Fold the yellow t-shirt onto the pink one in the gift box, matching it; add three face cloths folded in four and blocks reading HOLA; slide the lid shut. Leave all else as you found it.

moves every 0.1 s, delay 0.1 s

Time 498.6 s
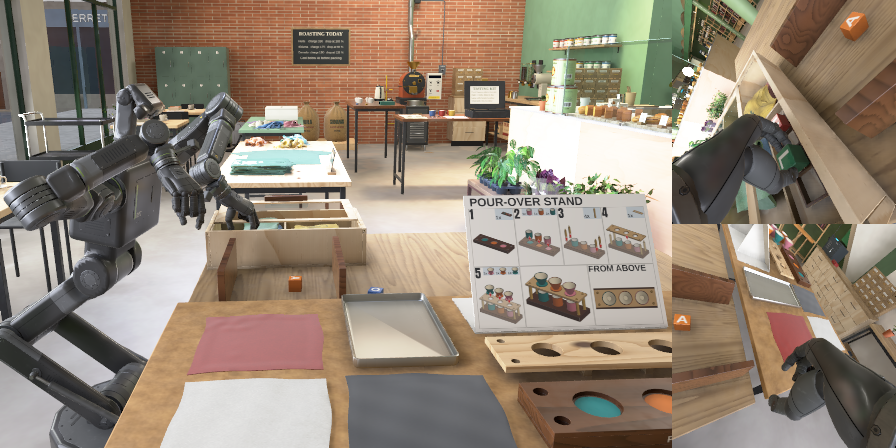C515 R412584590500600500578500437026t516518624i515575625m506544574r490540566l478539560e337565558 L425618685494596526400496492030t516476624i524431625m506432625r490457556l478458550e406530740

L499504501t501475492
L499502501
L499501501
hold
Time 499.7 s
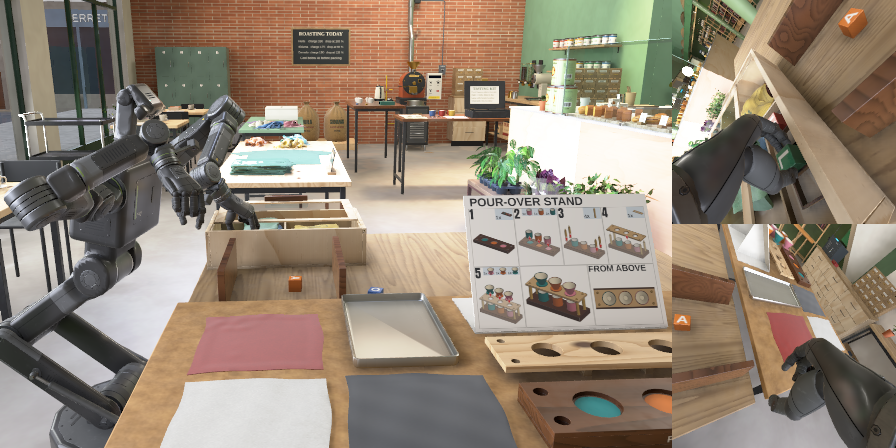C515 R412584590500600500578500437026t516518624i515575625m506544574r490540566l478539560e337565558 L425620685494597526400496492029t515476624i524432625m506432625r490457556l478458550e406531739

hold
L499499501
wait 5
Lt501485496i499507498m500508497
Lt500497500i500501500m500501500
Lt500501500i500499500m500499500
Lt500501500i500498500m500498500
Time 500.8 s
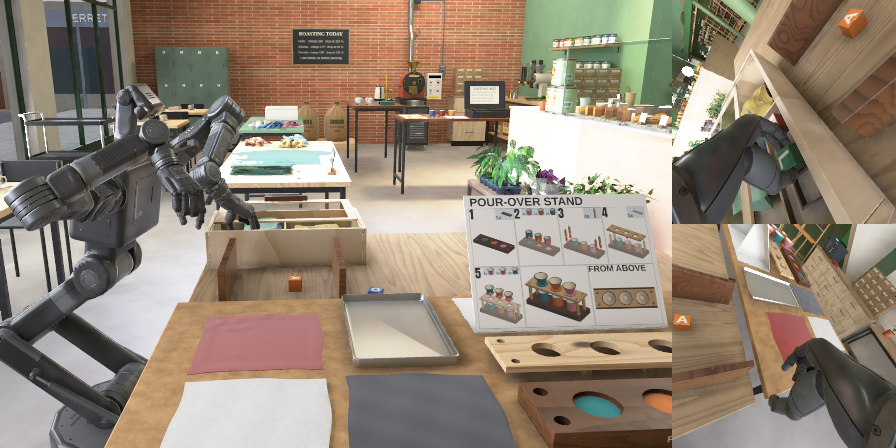C515 R412584590500600500578500437026t516518624i515575625m506544574r490540566l478539560e337565558 L425620685494597526400496492032t515478625i524431625m506432625r490457556l478458550e406531739

Lt500501500i500498500m500498500
Lt500502500i500497500m500497500
Lt500504500i500496500m500495500r500502502l500501502
Lt500503500m500496500r500501504l500501503
Lt500501500r500502507l501502506
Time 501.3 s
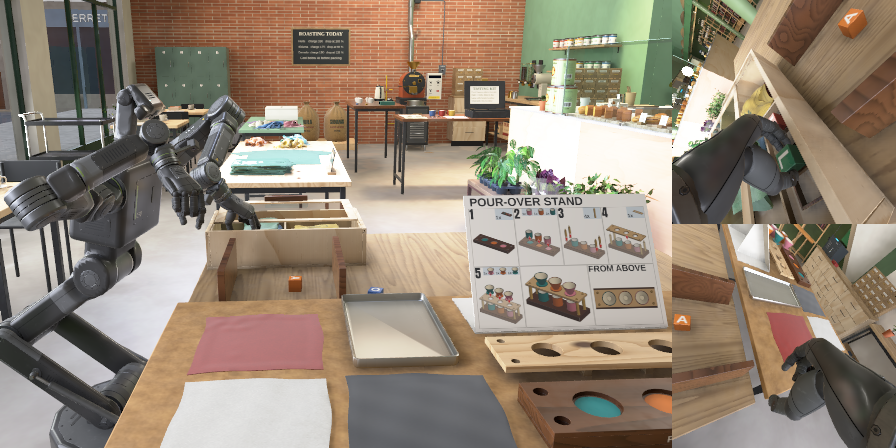C515 R412584590500600500578500437026t516518624i515575625m506544574r490540566l478539560e337565558 L425620685494596526400496492040t515481625i524427626m506427625r490458557l478459551e406531739

Ll500501503
Lr500500504
Lr500500502l501501503
Lr500500502
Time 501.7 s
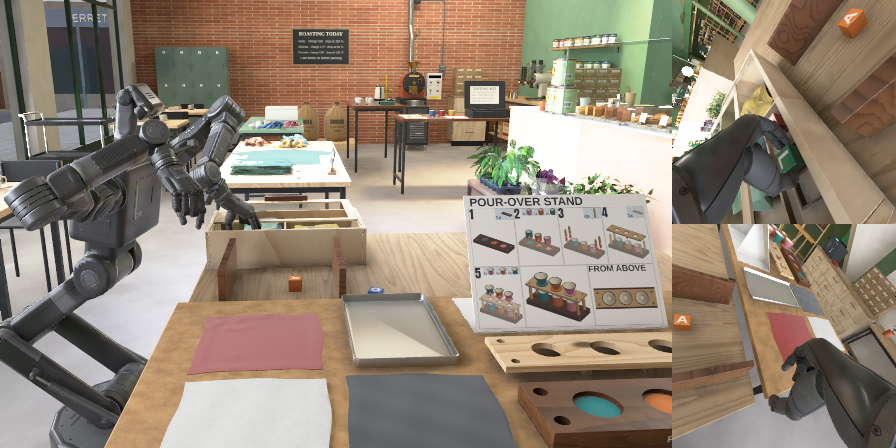C515 R412584590500600500578500437026t516518624i515575625m506544574r490540566l478539560e337565558 L425620685494597526400496492041t515481625i524425625m506425625r490459563l478460555e406531739

Lr500500502l501501503
Lr500500502l500500502
Lr500501501
Lr500501501
hold
L499492501
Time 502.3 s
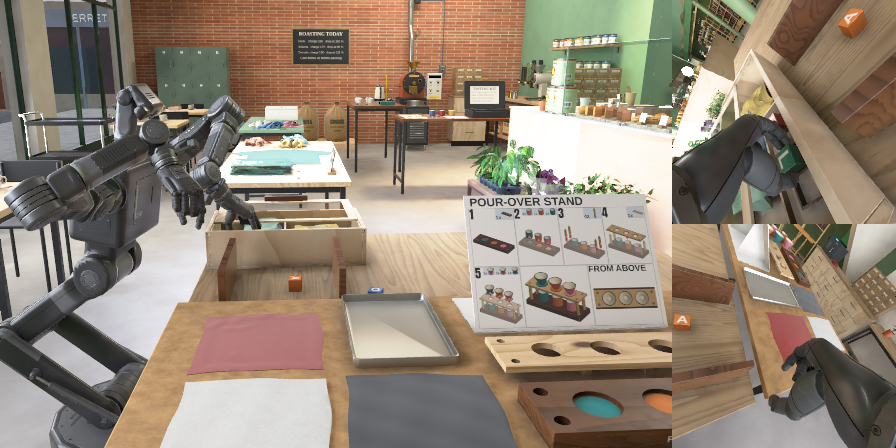C515 R412584590500600500578500437026t516518624i515575625m506544574r490540566l478539560e337565558 L425620685494597526400496492041t515481625i524425625m506425625r490460566l479461559e406531739

L499484501
L499474501
L500468501
L505463494497500498500
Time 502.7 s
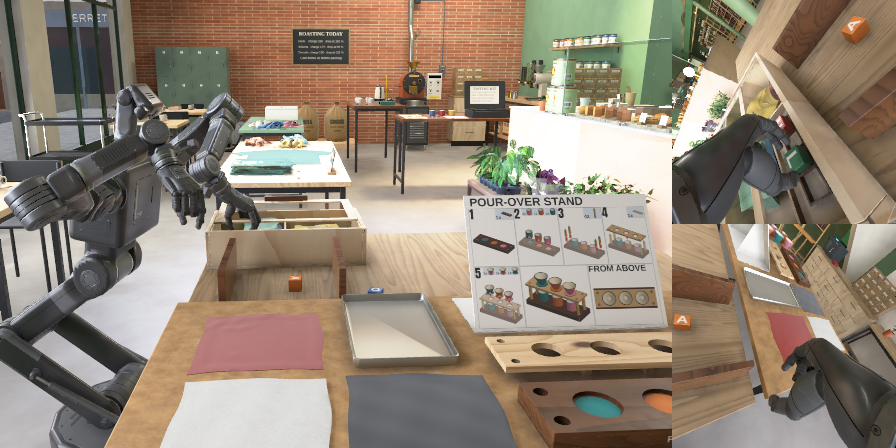C515 R412584590500600500578500437026t516518624i515575625m506544574r490540566l478539560e337565558 L425610685494597525400496492041t515481625i524425625m506425625r490460566l479461559e404528742

L511462486495500496500
L516471478493501495500e493493495
L519484474493501495500
L522494472492501495500
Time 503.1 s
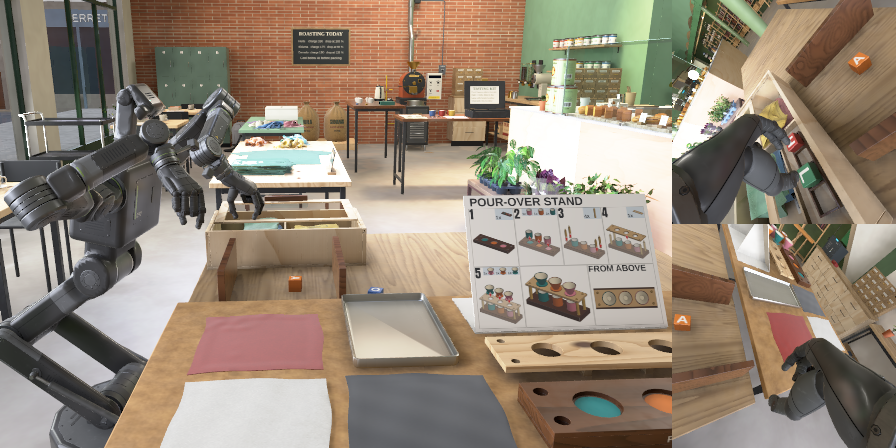C515 R412584590500600500578500437026t516518624i515575625m506544574r490540566l478539560e337565558 L432601676501599517400502493041t515481625i524425625m506425625r490460566l479461559e402525742

L524498470492501495500
L525499469492501495500e512518484
L526500467492502494500e518527484
L527500466492502494500e520532485
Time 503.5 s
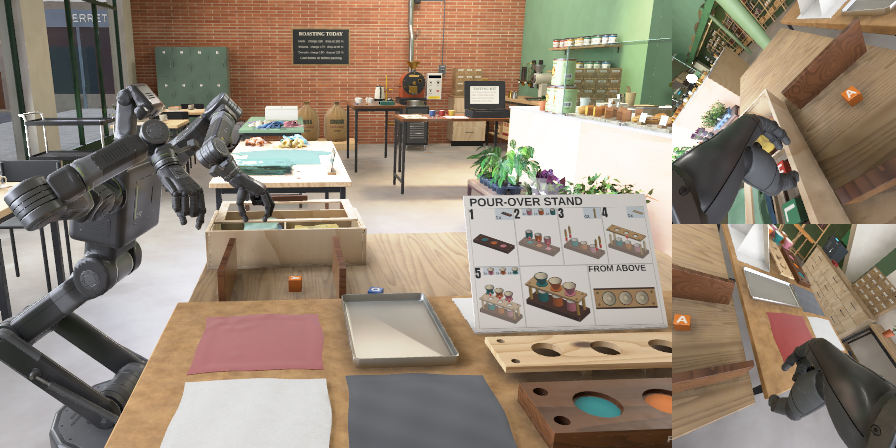C515 R412584590500600500578500437026t516518624i515575625m506544574r490540566l478539560e337565558 L443601662508600506400508495041t515481625i524425625m506425625r490460566l479461559e406532736

L528500466492502495500e520536484
L527499466492502495500e518538483
L526500467492502495500e515538483
Re501502500 L526502467492502495500e513541481
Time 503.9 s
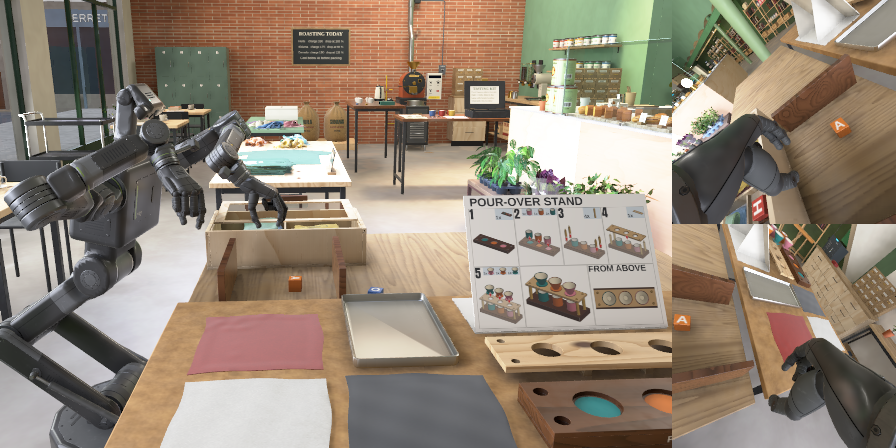C515 R412584590500600500578500437026t516518624i515575625m506544574r490540566l478539560e337565558 L455601648514599496401513496041t515481625i524425625m506425625r490460566l479461559e413546729

L526506466492503495500e511545478
L526512466492503495500e507545477
L526517467492503495500e503542475
L523520471493502496500e499537476
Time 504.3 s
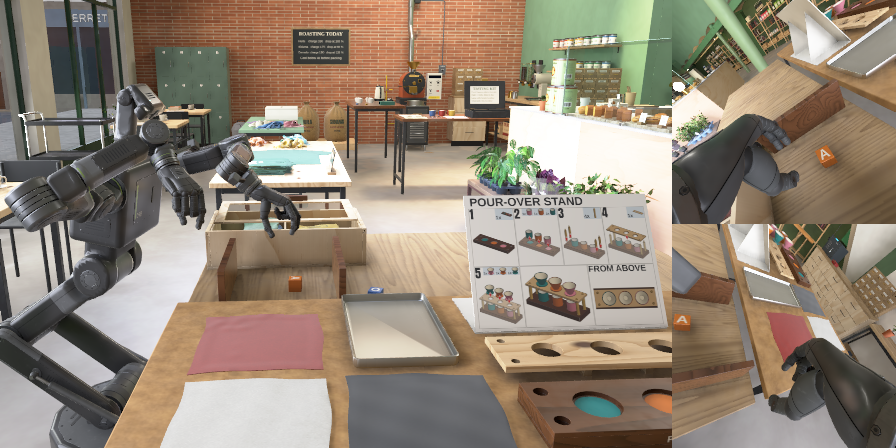C515 R412584590500600500578500437026t516518624i515575625m506544574r490540566l478539560e338565558 L464605636518597487402518498041t515481625i524425625m506425625r490460566l479461559e416563721

L518524476495502497500
L512526484
L507527491
L503524496
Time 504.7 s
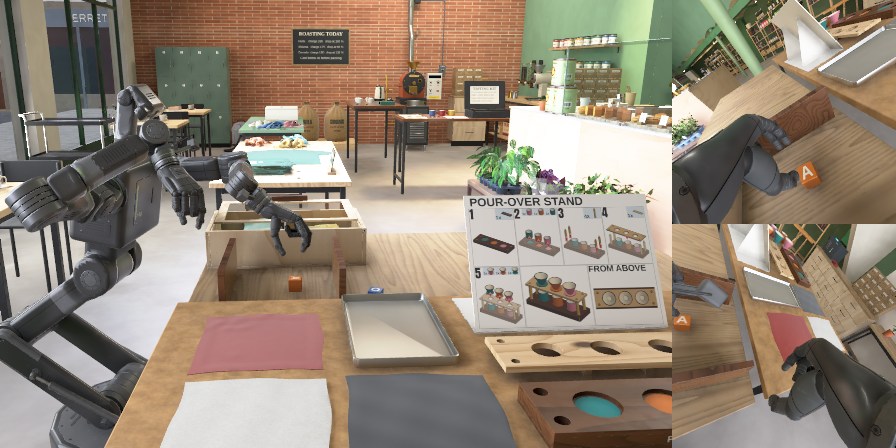C515 R412584590500600500578500437026t516518624i515575625m506544574r490540566l478539560e338565558 L471617628520596483402520499041t515481625i524425625m506425625r490460566l479461559e415573714

L501520498499500499500e499520496
L500511500e499516498
L499504501
hold
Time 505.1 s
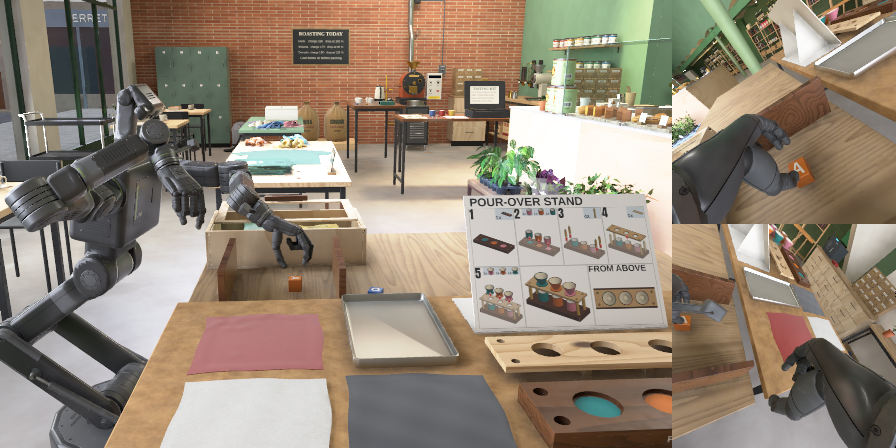C515 R412584590500600500578500437026t516518624i515575625m506544574r490540566l478539560e337565558 L471621628521596482402521499041t515481625i524425625m506425625r490460566l479461559e415578713

hold
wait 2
L499499501
L499500501t500503500i500497500m500497500
L499503500
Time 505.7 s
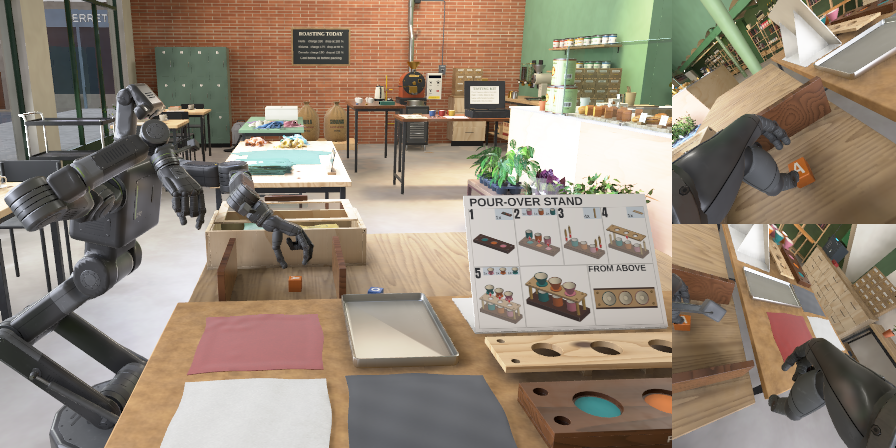C515 R412584590500600500578500437026t516518624i515575625m506544574r490540566l478539560e337565558 L471622628521596482402521499044t515482625i524424625m506424625r490460566l479461559e415579713

L499506500
L499510499
L499513499
L499516500500501500500
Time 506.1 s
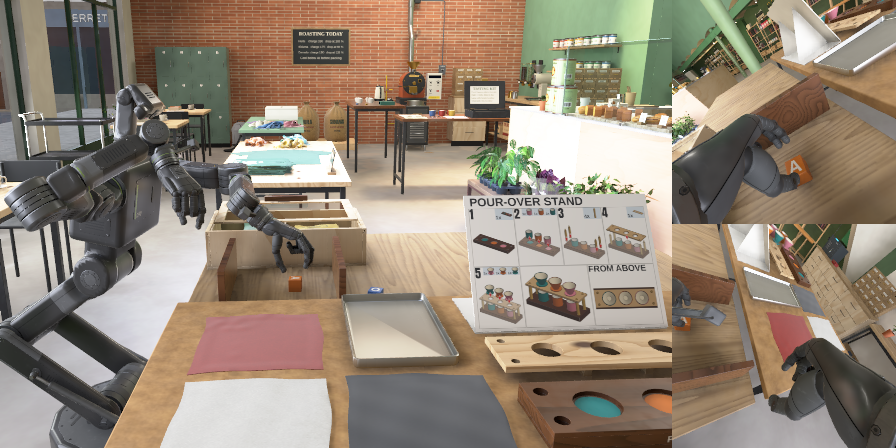C515 R412584590500600500578500437026t516518624i515575625m506544574r490540566l478539560e337565558 L471626627521596482402521499047t515484625i524423625m506422625r490460566l479461559e415581713

L499516501
L499515502
L499512501
L498509501e499512497
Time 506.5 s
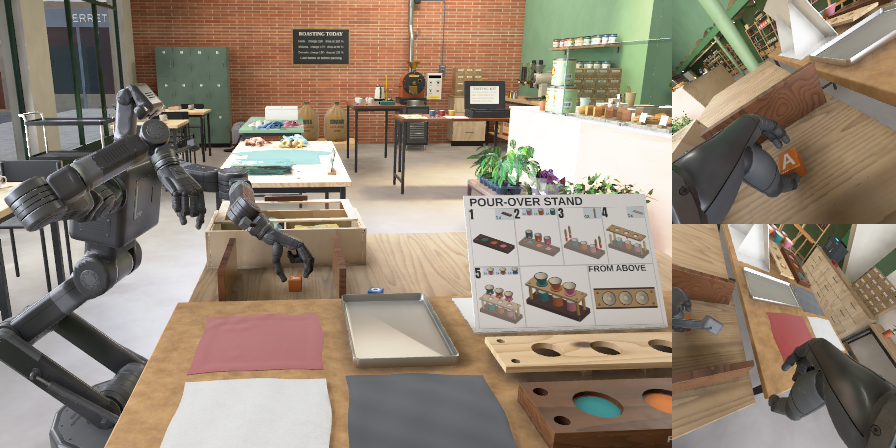C515 R412584590500600500578500437026t516518624i515575625m506544574r490540566l478539560e337565558 L471633627521596482402521500047t515484625i524423625m506422625r490460566l479461559e415585713

L499505501e498512497
L499502501
hold
hold
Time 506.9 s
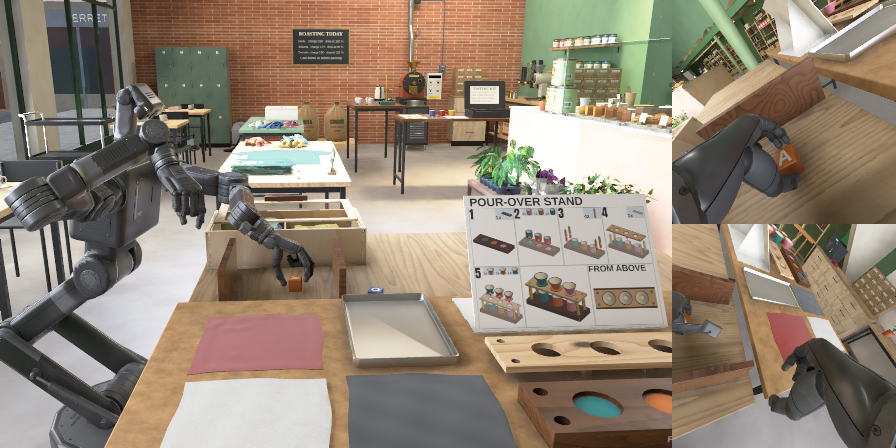C515 R412584590500600500578500437026t516518624i515575625m506544574r490540566l478539560e337565558 L471634627521596482402521500047t515484625i524423625m506422625r490460566l479461559e414588712

hold
L499499501t500497500i500502500m500502500
Lt500494500i500505500m500505500
Li500505500m500505500
Lt500495500i500505500m500505500
Lt500496500i500505500m500505500
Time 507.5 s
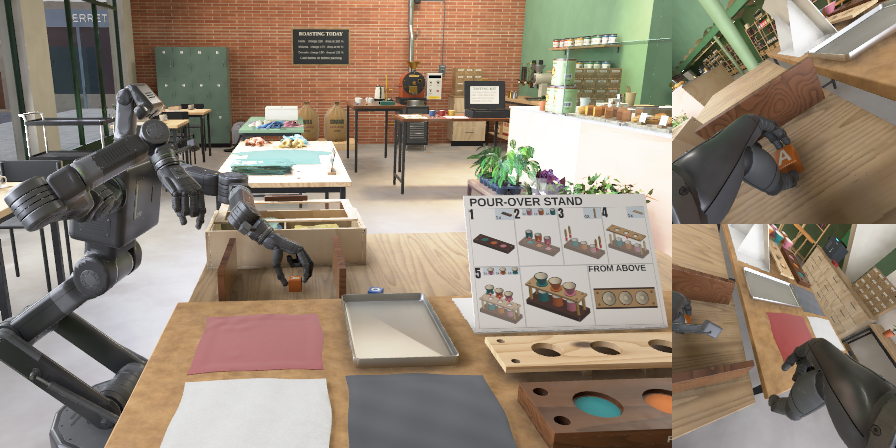C515 R412584590500600500578500437026t516518624i515575625m506544574r490540566l478539560e337565558 L471634627521596482402521500036t515478625i524428625m506427625r490460566l479461559e414588712

Lt500496500i500505500m500505500
Lt500501500i500501500m500505500
Lt500492498i499504499m500503499r500500499
Lt501482495i499508498m500507497r500500497l500500498
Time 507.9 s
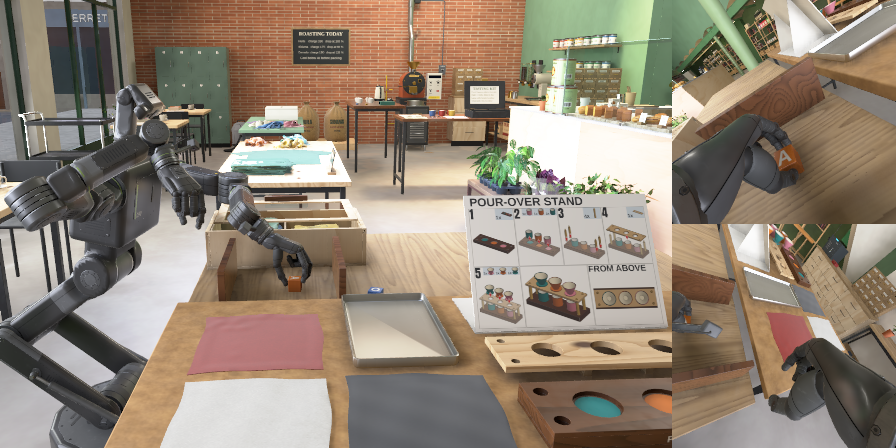C515 R412584590500600500578500437026t516518624i515575625m506544574r490540566l478539560e337565558 L471634627521596482402521500033t515479625i524430626m506431626r490460566l479461559e414588712

Lt502472491i498512496m499510495l501500497
Lt503474492m499511495r500500497
Li499513497m499512496r500500497l501499497
Lr500500497
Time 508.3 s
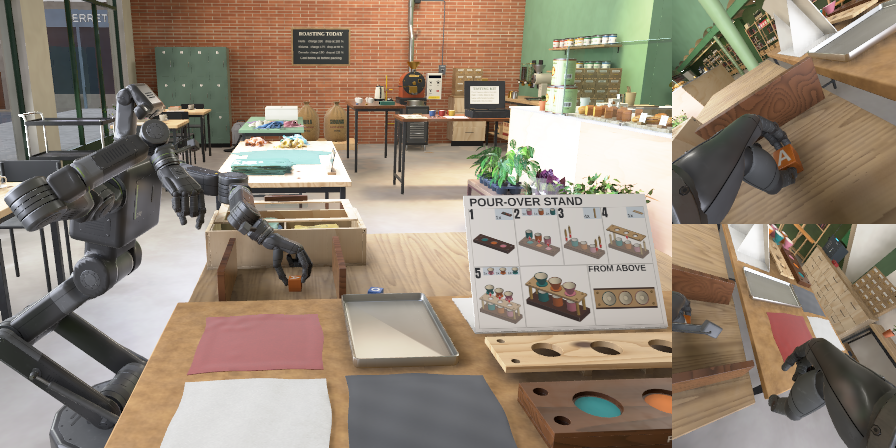C515 R412584590500600500578500437026t516518624i515575625m506544574r490540566l478539560e337565558 L471634627521596482402521500030t515476624i523430625m506431625r490460562l479460556e414588712

Lt502475492r500500497l500500498
Lr500500497l500500498
hold
Lr500499497l500499498
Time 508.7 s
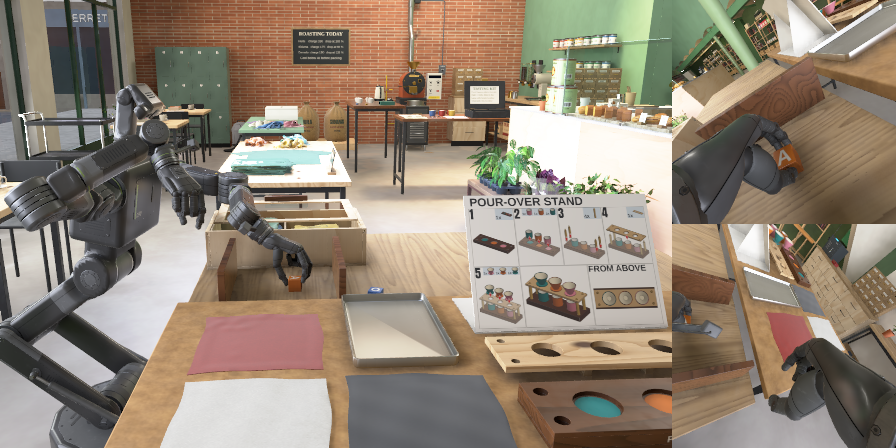C515 R412584590500600500578500437026t516518624i515575625m506544574r490540566l478539560e337565558 L471634627521596482402521500030t515476624i524431625m506431625r491459557l479460552e414588712

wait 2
Lr499499499l500499499
L499498502
hold
Lr500498499l500499499
hold
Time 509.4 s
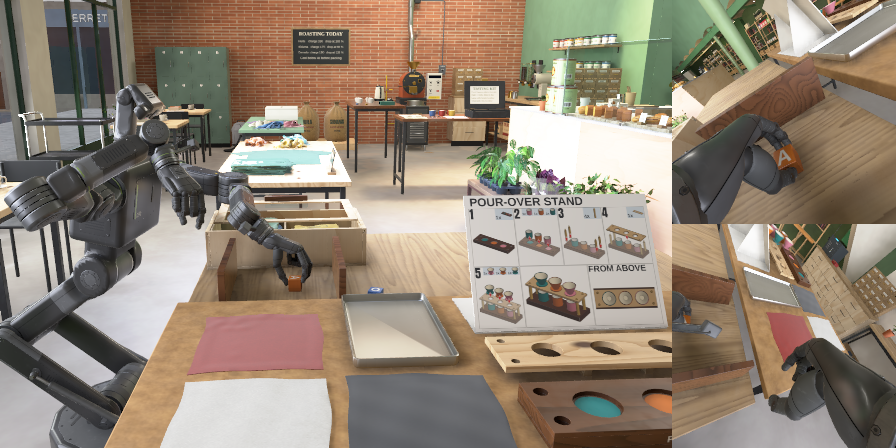C515 R412584590500600500578500437026t516518624i515575625m506544574r490540566l478539560e337565558 L471634627521596482402521500030t515476624i524431625m506431625r490457556l478458551e414588713

hold
L499491501
L499483501500499500500
L498473501
L497468502
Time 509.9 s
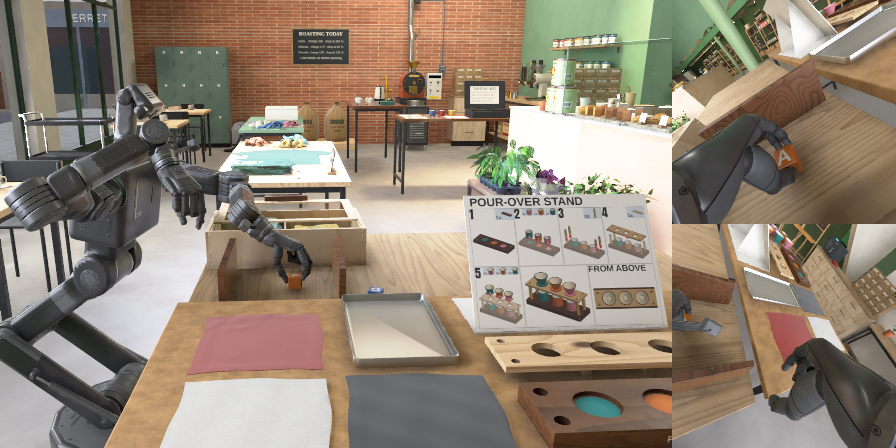C515 R412584590500600500578500437026t516518624i515575625m506544574r490540566l478539560e337565558 L471630627521596483402521499030t515476624i524431625m506431625r490457556l478458551e415585713

L496464503
L496462506500501500500
L492461510500505500500e507478514
L488461515500509500500e511476525
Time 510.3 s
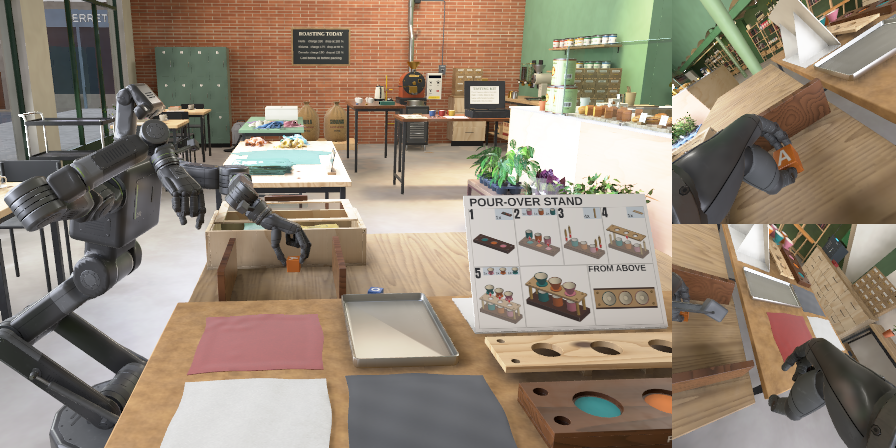C515 R412584590500600500578500437026t516518624i515575625m506544574r490540566l478539560e337565558 L469615629520596482402521501030t515476624i524431625m506431625r490457556l478458551e416578716

L485464520500512500500e512474534
L482469523500514500500e511477538
L481477524500515500500e509483539
L480486523500516501500
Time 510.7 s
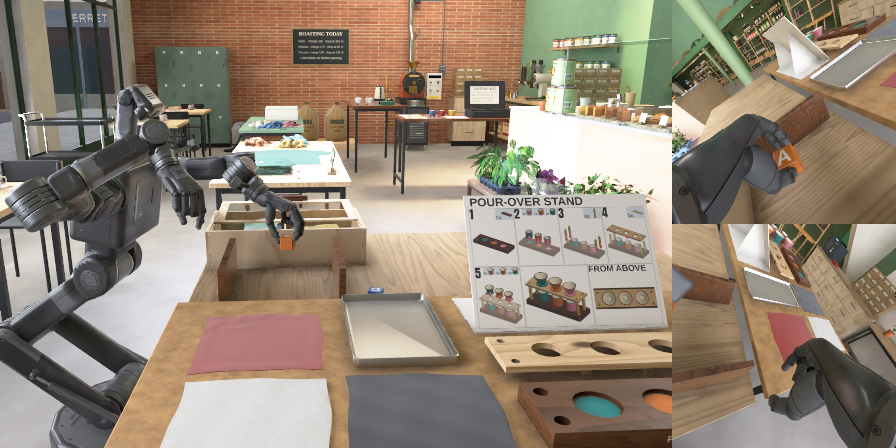C515 R412584590500600500578500437026t516518624i515575625m506544574r490540566l478539560e338565558 L463603636517596479404521519030t515476624i524431625m506431625r490457556l478458551e421569731

L480491522500516501500
L480493523500516500500
L478494524500517500500
L477494524500517500500
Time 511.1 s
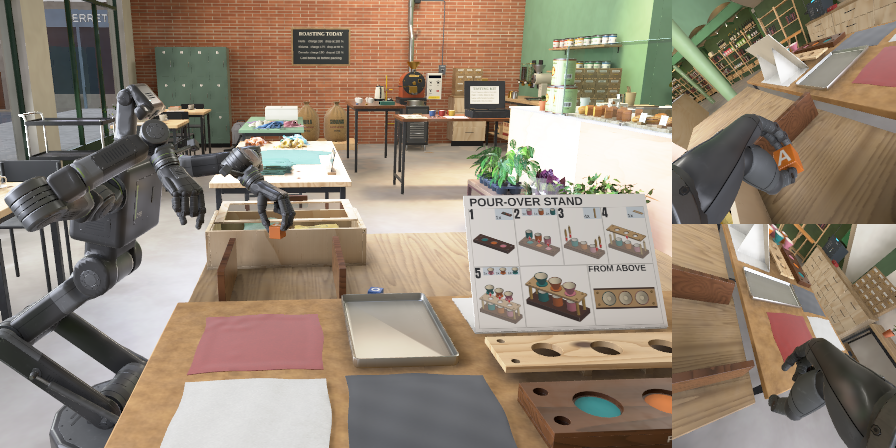C515 R412584590500600500578500437026t516518624i515575625m506544574r490540566l478539560e337565558 L456600644513596476409521537030t515476624i524431625m506431625r490457556l478458551e423570746

L476495524500518501500
L475495525500518501500
L475496525500518500500
L475496525500518500500
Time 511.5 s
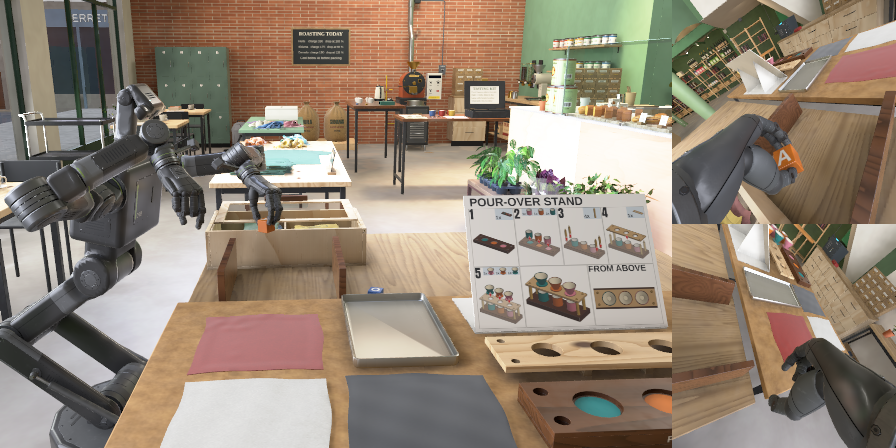C515 R412584590500600501578500437026t516518624i515575625m506544574r490540566l478539560e337565558 L446599653506596474421521557030t515476624i524431625m506431625r490457556l478458551e422572760

L476497525500518500500
L476498526500518501500
L475499526500518501500t503475492i498514496
L474500527500519501500
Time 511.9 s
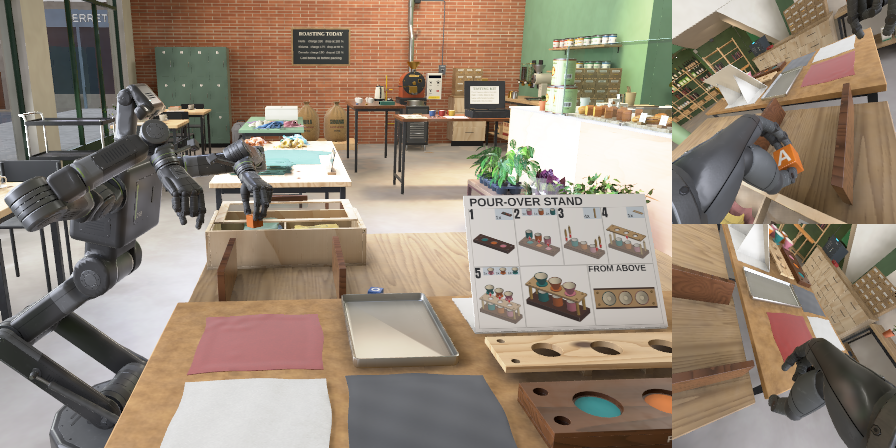C515 R412584590500600500578500437026t516518624i515575625m506544574r490540566l478539560e337565558 L435598664499596473439521577030t515476624i524431625m506431625r490457556l478458551e420575773

L474501528500519500500
L473502528500519500500
L473503528500518500500
L474505527500518501500
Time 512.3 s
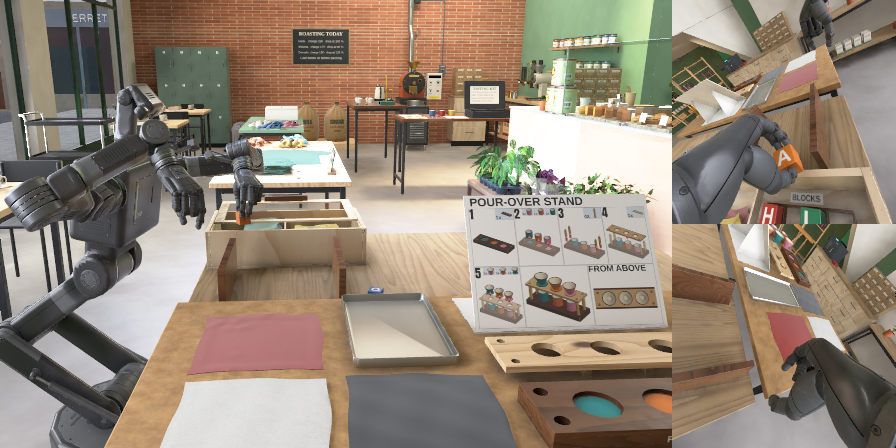C515 R412584590500600500578500437026t516518624i515575625m506544574r490540566l478539560e337566558 L426599673493596474458521588030t515476624i524431625m506431625r490457556l478458551e416579785

L477506525500517501500
L480508522500516501500
L483516518501514500500
L486524514501512500500
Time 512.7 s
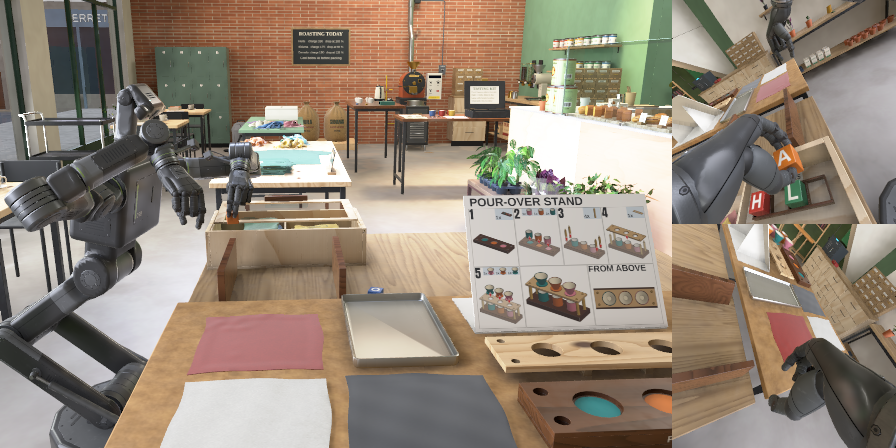C515 R412584590500600500578500437026t516518624i515575625m506544574r490540566l478539560e337566558 L417602682487596476478521595030t515476624i524431625m506431625r490457556l478458551e412585792

L491529509500508500500
L496528504
L499522501
L499516500
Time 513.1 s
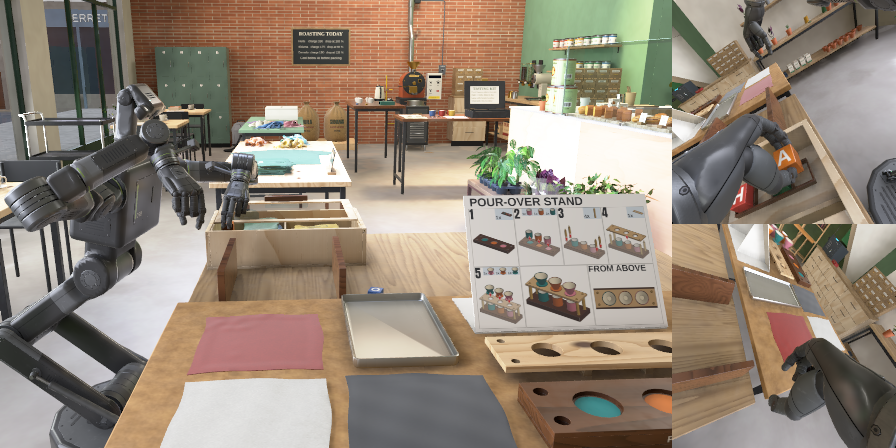C515 R412584590500600500578500437026t516518624i515575625m506544574r490540566l478539560e337566558 L414613685485596477487521597030t515476624i524431625m506431625r490457556l478458551e409592794

L499508500
hold
L499499501
L499499501
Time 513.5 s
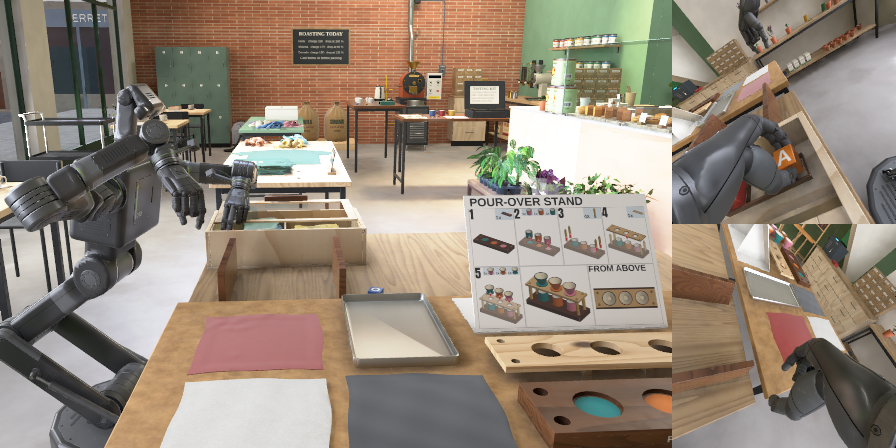C515 R412584590500600500578500437026t516518624i515575625m506544574r490540566l478539560e337566558 L414616684485596477487521597030t515476624i524431625m506431625r490457556l478458551e409593794

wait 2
L499499501
L499500501500501500500
L499502502
L499503502
L499504501
L499504501e500498501
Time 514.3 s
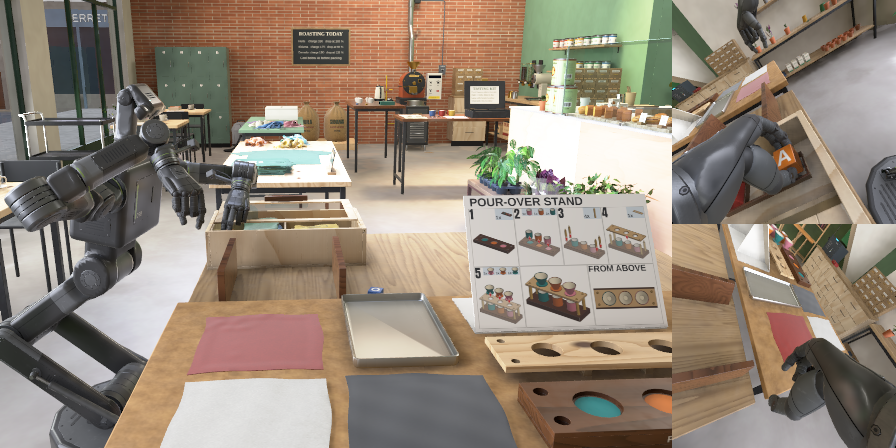C515 R412584590500600500578500437026t516518624i515575625m506544574r490540566l478539560e337566558 L414618685485596478488521597030t515476624i524431625m506431625r490457556l478458551e409594794

L499504501e500498501
L499499501e500501500
hold
hold
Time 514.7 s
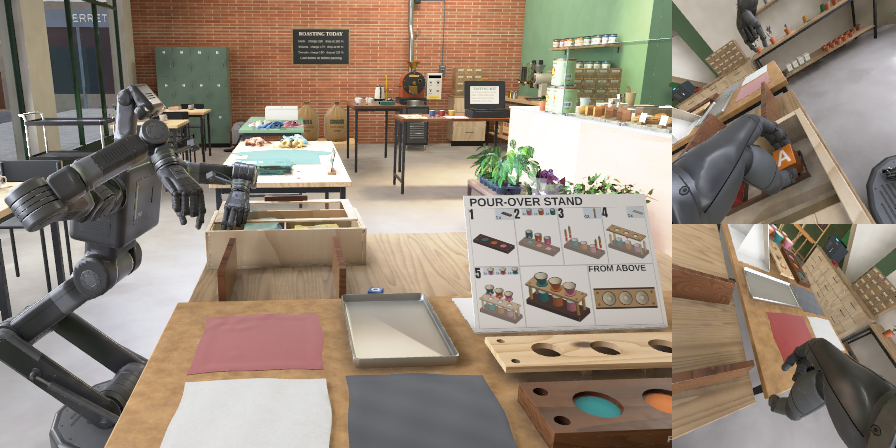C515 R412584590500600500578500437026t516518624i515575625m506544574r490540566l478539560e337566558 L414618685485596477488521597030t515476624i524431625m506431625r490457556l478458551e409594794

hold
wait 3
L499498503
L498498503
hold
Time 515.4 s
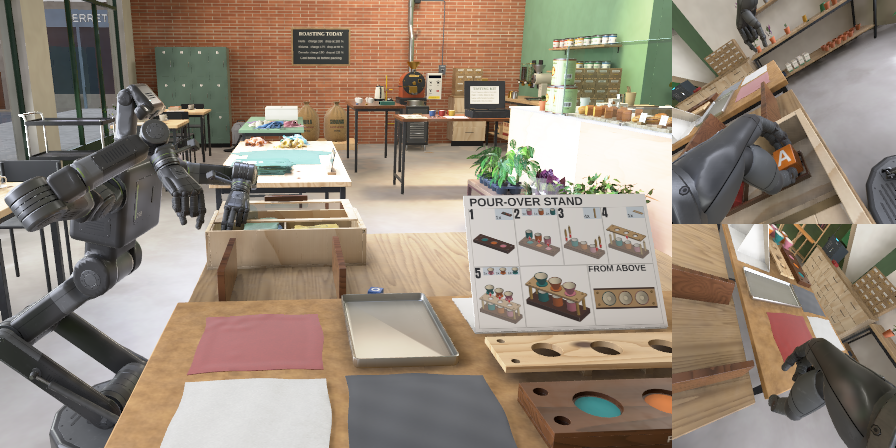C515 R412584590500600500578500437026t516518624i515575625m506544574r490540566l478539560e337566558 L414618685485596478488521597030t515476624i524431625m506431625r490457556l478458551e409594795

L499499502
L499500502
L499502501
L499503501
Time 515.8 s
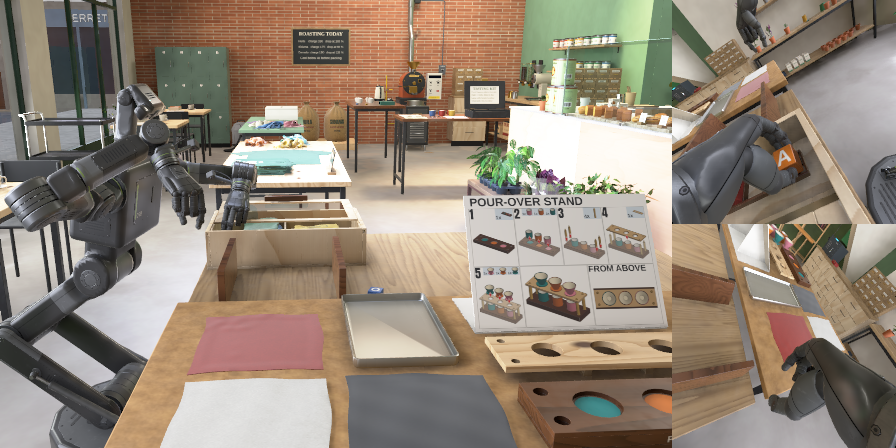C515 R412584590500600500578500437026t516518624i515575625m506544574r490540566l478539560e337566558 L414618685485596478488521597030t515476624i524431625m506431625r490457556l478458551e409594795

L499504501
L499504501
L499504501
L499503501
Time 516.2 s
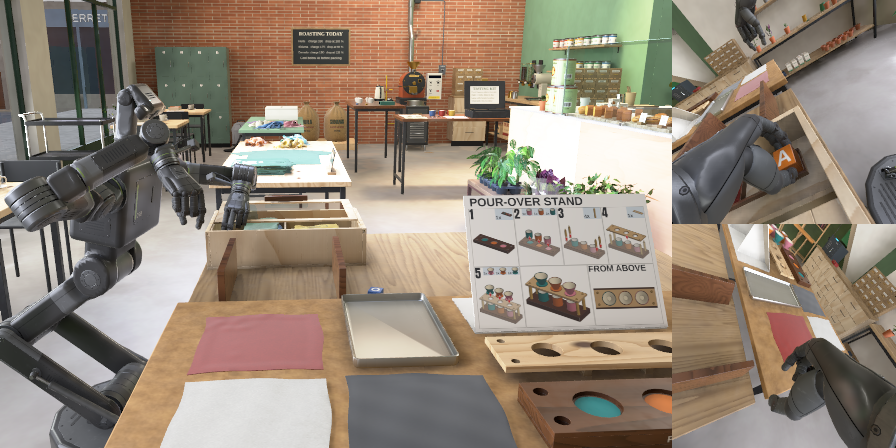C515 R412584590500600500578500437026t516518624i515575625m506544574r490540566l478539560e337566558 L414620685485596477488521597030t515476624i524431625m506431625r490457556l478458551e408595795

L499502501
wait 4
L499500501
hold
hold
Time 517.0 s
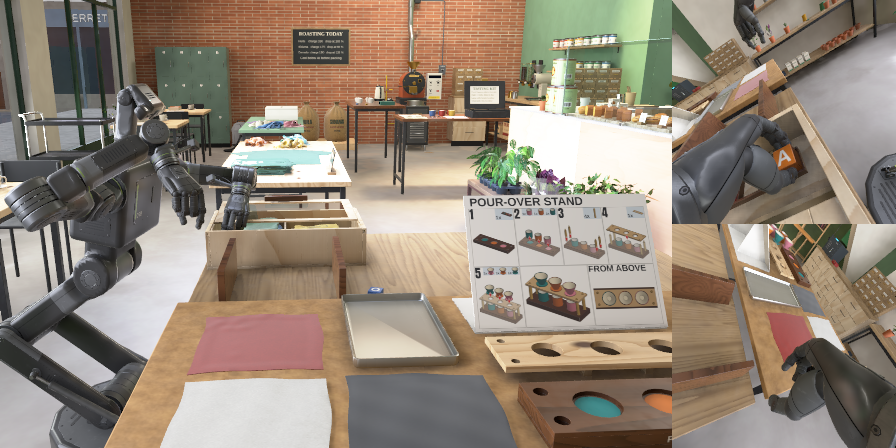C515 R412584590500600500578500437026t516518624i515575625m506544574r490540566l478539560e337566558 L414621685485596478488521597030t515476624i524431625m506431625r490457556l478458551e408595795

Lt502482496i499509498m500508498
Lt501495499i500503499m500502499
Lt500501500i500499500m500499500
Lt500501500i500499500m500499500
L499500501t500502500i500498500m500498500
Lt500502500i500498500m500498500
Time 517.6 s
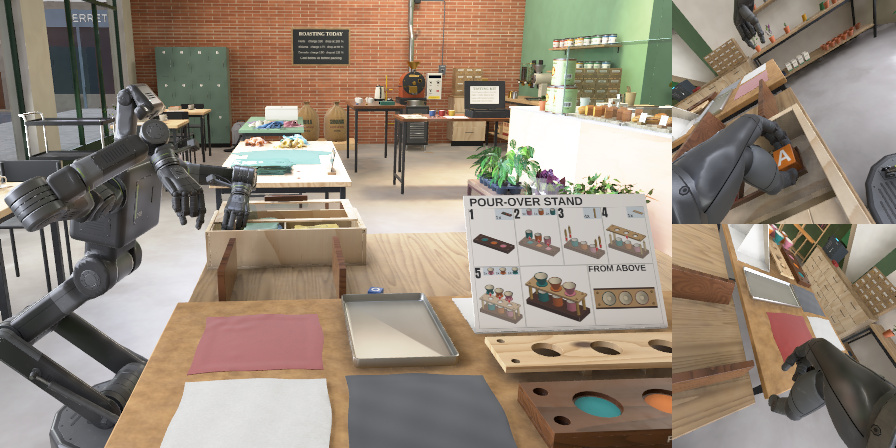C515 R412584590500600500578500437026t516518624i515575625m506544574r490540566l478539560e337566558 L414621685485596478488521597034t515478624i524429625m506429625r490457556l478458551e408595795

Lt500503500i500497500m500497500
Lt500503500i500498500m500498500
Lt500503500i499500500m500499500
Lt500501500i500501500
Lr500501502l500501501
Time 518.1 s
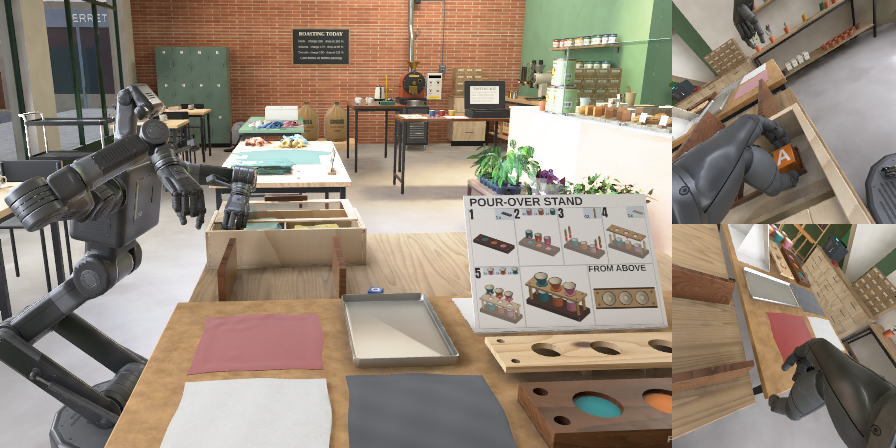C515 R412584590500600500578500437026t516518624i515575625m506544574r490540566l478539560e337566558 L414621685485596478488521597040t515481624i523427625m506426625r490457556l478458551e408596795

Lt500499500r500503503l501503503
Li500499500r500501505l500502504
Lr500501503l501502506
Lr500500502
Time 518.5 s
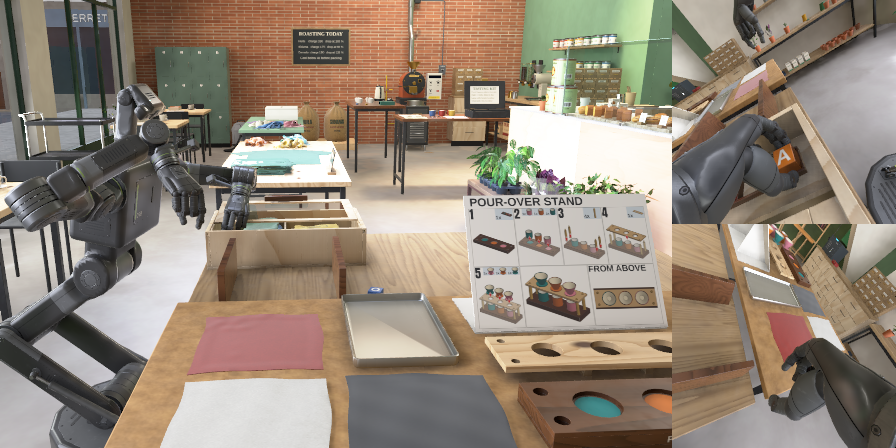C515 R412584590500600500578500437026t516518624i515575625m506544574r490540566l478539560e337566558 L414621685485596478488521597040t515481624i524426625m506426625r490459561l478461556e408596795

Lr500499504l501500504
L499495501r500500504l500500502
L499488501l500500502
L499479501
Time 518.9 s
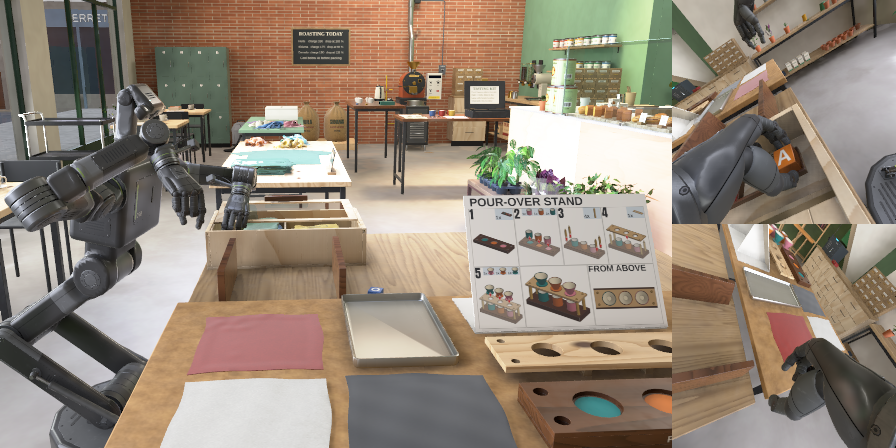C515 R412584590500600500578500437026t516518624i515575625m506544574r490540566l478539560e337566558 L414619685485596478488521597040t515481624i524426625m506426625r490459564l478461559e408595795

L499472501r500501501
L502467501500499499500r500501501
L507465501500499498500
L515466501501498496500r500500501
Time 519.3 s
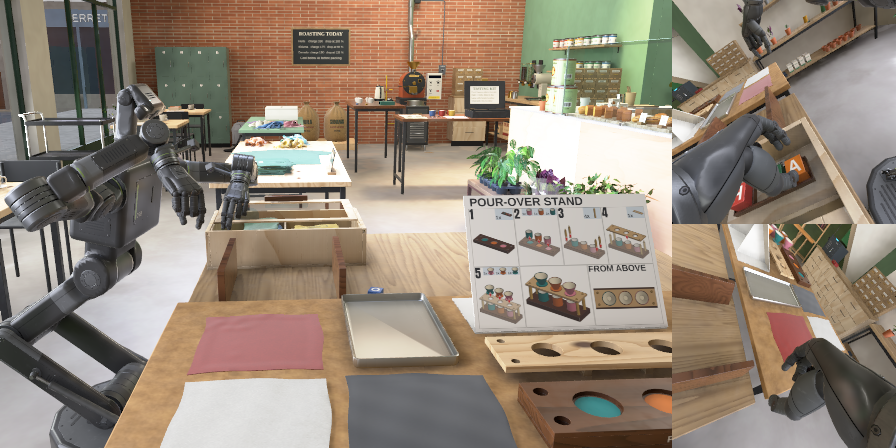C515 R412584590500600500578500437026t516518624i515575625m506544574r490540566l478539560e337566558 L415608685486596478487521597040t515481624i524426625m506426625r490460565l478461560e410589793

L521470501501497494500
L527475501501496492500
L529480501501496493500e504485495
L530485501501496493500e503487495
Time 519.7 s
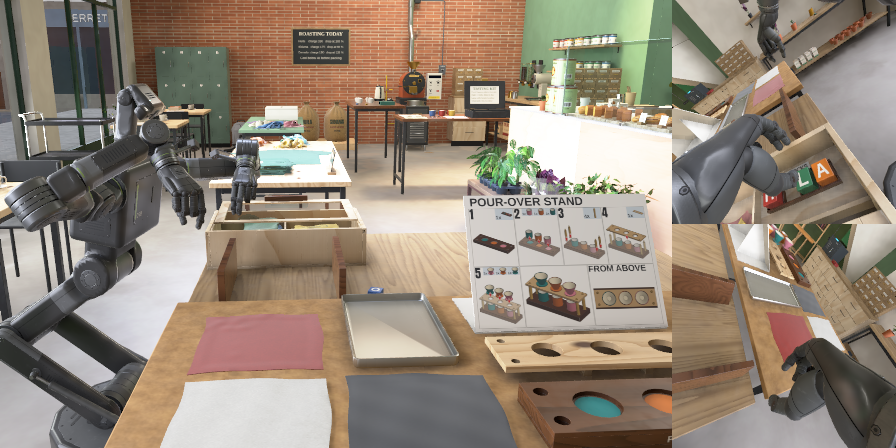C515 R412584590500600500578500437026t516518624i515575625m506544574r490540566l478539560e337566558 L427597685497598479484520597040t515481624i524426625m506426625r490460566l478461560e412583791

L529489501501496494500
L525493501500497495500
L520496502500497497500
L512498502500498498500
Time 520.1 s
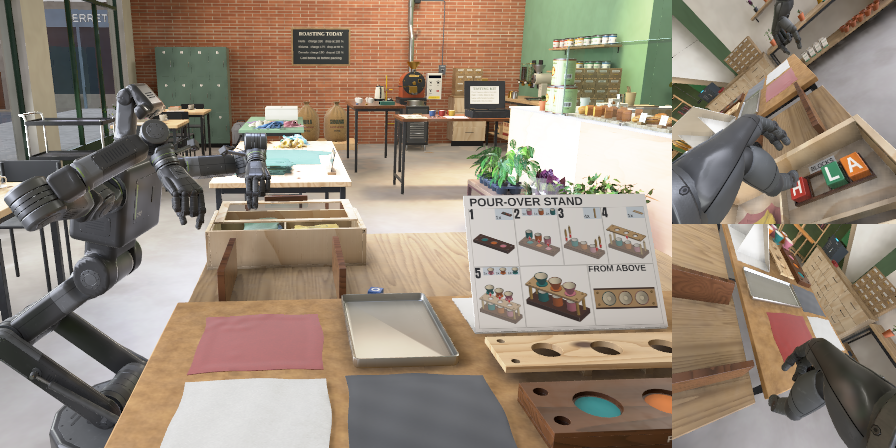C515 R412584590500600500578500437026t516518624i515575625m506544574r490540566l478539560e337565558 L437595685503598480481521596040t515481624i524426625m506426625r490460566l478461560e413581789

hold
L500499501500500499500
hold
hold
hold
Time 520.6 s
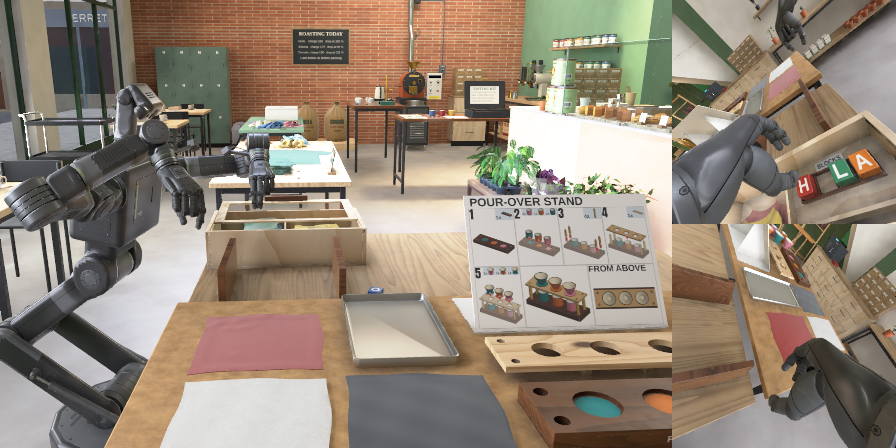C515 R412584590500600500578500437026t516518624i515575625m506544574r490540566l478539560e337565558 L438595685504598480481521596040t515481624i524426625m506426625r490460566l478461560e413580789

L499499503 B500499499
L498499505 B501498498
L498499508500499500500 B501497496
L498499510 B502496494
L497499513500498500500 B502495492
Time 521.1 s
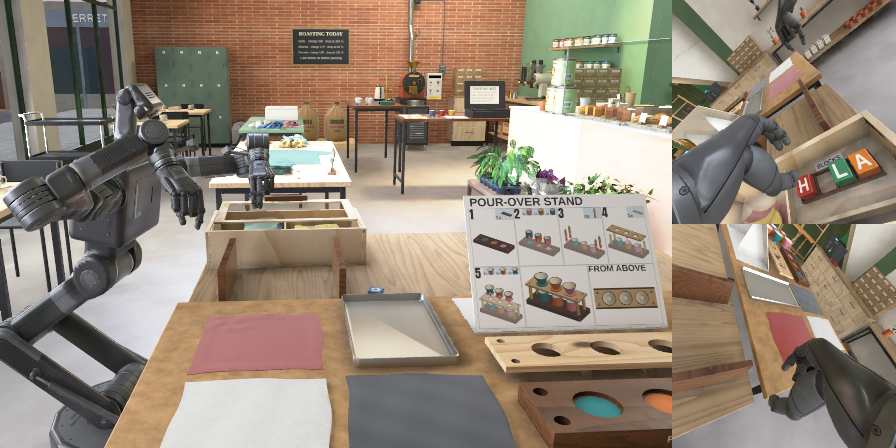C515 R412584588500600500577500436026t516518624i515575625m506544574r490540566l478539560e336565557 L438595686504598480481521596040t515481624i524426625m506426625r490460566l478461560e414581789

L497499516500498500500 B503494491
L497499518500497500500 B504493489
L497499520500497500500 B504492488
L497499522500497500500 B504491486
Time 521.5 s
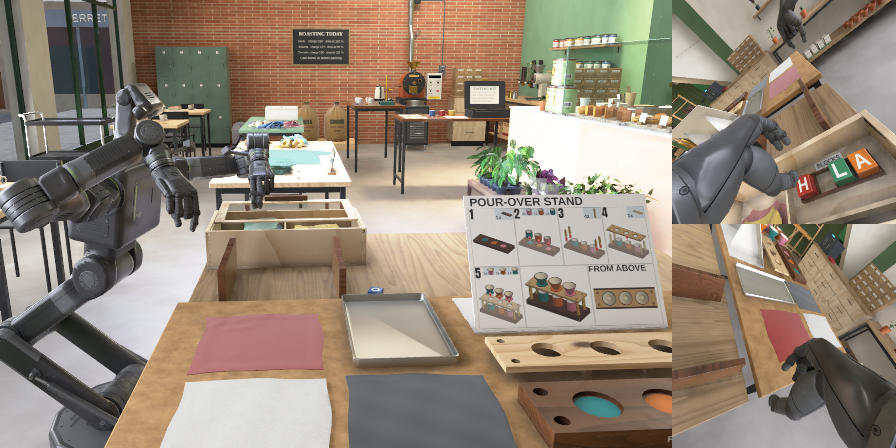C515 R410584583500600500575500434026t516518624i515575625m506544574r490540566l478539560e333565553 L438595686504598480481521596040t515481624i524426625m506426625r490460566l478461560e414581789

L496499525500497500500 B505490485
L495499527500497500500 B505489483
L495499529500496500500e481498525 B506488482
L495499531500496500500 B506488481
